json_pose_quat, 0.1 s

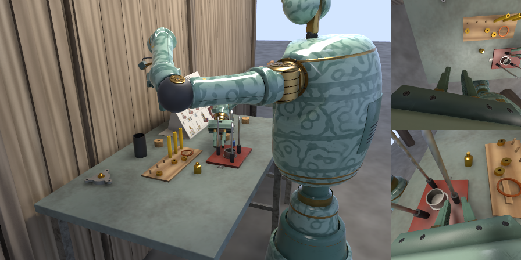R 451 -29 50, -36 70 -62, 89 46 0, 26. L 419 333 333, 0 0 -100, -10 -100 0, 26. Base. Camera -323 1127 654, 58 -74 -36, -80 -60 -4
{"right": {"position": [0.451, -0.029, 0.050], "rotation": [0.371, -0.468, -0.769, -0.226], "gripper": 0.026}, "left": {"position": [0.419, 0.333, 0.333], "rotation": [0.001, 0.999, -0.050, 0.001], "gripper": 0.026}, "base": [0.000, 0.000, 0.000]}

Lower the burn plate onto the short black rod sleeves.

{"right": {"position": [0.469, -0.065, 0.072], "rotation": [0.347, -0.483, -0.775, -0.213]}}
